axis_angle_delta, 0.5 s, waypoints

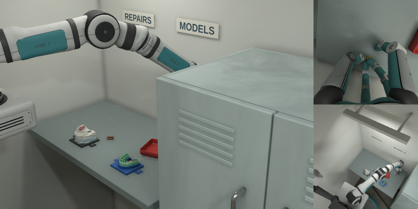R 714 -254 15, 0 0 -100, 53 85 0, 7, tips 0 -12 146, 43 -14 147, 7 8 146, -7 9 147, -43 -14 147. Base. Camera -332 -1017 695, 68 63 -37, 67 -74 -2

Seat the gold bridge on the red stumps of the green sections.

position: -2.2 0.1 -0.1; rotation: 0.22 0.97 0.01 0.5; gripper: 0.0; thumb: 0.0 0.0 0.0; index: 0.0 0.0 0.1; middle: -0.3 -0.4 -0.2; ring: 0.5 -0.6 -0.3; little: 0.0 0.0 0.0
base: 0.0 0.0 0.0
